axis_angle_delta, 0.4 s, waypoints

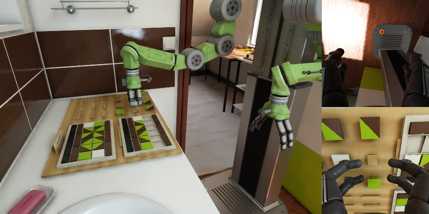R 547 -238 56, 0 0 -100, 17 99 0, 48, tips 18 -32 130, 18 32 130, -18 32 130, -18 -32 130. L 126 199 6, 0 0 -100, 0 -100 0, 126, tips 18 74 147, 18 -74 147, -18 -74 147, -18 74 147. Base. Camera 804 660 456, -37 -83 -41, -91 41 -2

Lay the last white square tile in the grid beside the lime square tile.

right position: -1.6 -8.1 -2.1; gripper: 4.8; thumb: 0.0 0.0 0.0; index: 0.0 0.0 0.0; middle: 0.0 0.0 0.0; ring: 0.0 0.0 0.0
left position: 0.0 0.0 0.0; rotation: 0.68 -0.72 -0.12 0.1
base: 0.0 0.0 0.0
